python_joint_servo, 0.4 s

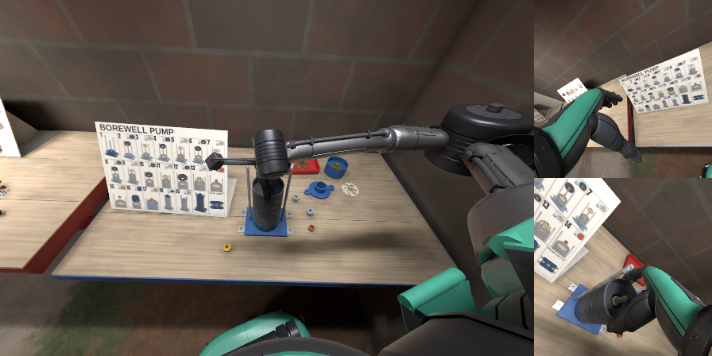R joints 92 52 -94 131 47 -98 97, 430 -156 935, -3 -9 -100, 94 -35 0, 84, tips 15 -2 125, 24 97 126, 6 97 125, -10 43 56, -22 42 51. L joints 92 62 -39 120 79 -109 47, 426 247 1210, 0 0 -100, -100 0 0, 96, tips 15 12 123, 21 -106 124, 4 -106 125, -13 -107 122, -28 -104 102. Torso joints 254. Base. Head -20 40. Camera 129 -29 1308, 64 -26 -72, -34 -94 4
right.servo_j([1.602, 0.907, -1.633, 2.292, 0.820, -1.702, 1.695])
right.gripper.move(0.084)
right.move_thumb(0.015, -0.002, 0.125)
right.move_index(0.024, 0.097, 0.126)
right.move_middle(0.006, 0.097, 0.125)
right.move_ring(-0.010, 0.043, 0.056)
right.move_little(-0.022, 0.042, 0.051)
left.servo_j([1.601, 1.086, -0.686, 2.089, 1.385, -1.906, 0.825])
left.gripper.move(0.096)
left.move_thumb(0.015, 0.012, 0.123)
left.move_index(0.021, -0.106, 0.124)
left.move_middle(0.004, -0.106, 0.125)
left.move_ring(-0.013, -0.107, 0.122)
left.move_little(-0.028, -0.104, 0.102)
torso.move(0.254)
base.move(0.000, 0.000, 0.000)
head.move(-0.349, 0.699)

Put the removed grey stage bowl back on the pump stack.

right.servo_j([1.601, 0.906, -1.628, 2.289, 0.831, -1.705, 1.695])
right.gripper.move(0.089)
right.move_thumb(0.015, -0.004, 0.124)
right.move_index(0.024, 0.100, 0.126)
right.move_middle(0.006, 0.099, 0.125)
right.move_ring(-0.011, 0.043, 0.055)
